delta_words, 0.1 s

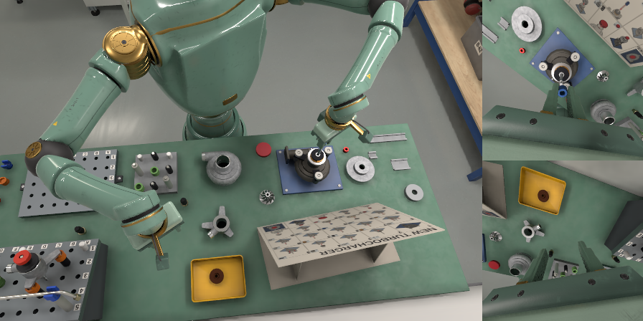R -176 758 148, 0 100 0, -82 0 -58, 58. L 253 799 429, -1 100 1, -81 0 -59, 17. Base. Camera 1014, 1 91 42, 100 -1 0

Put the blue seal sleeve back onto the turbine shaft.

R left 1 tipaway 0 L right 2 down 10 tipaway 0 close 9 B500500500
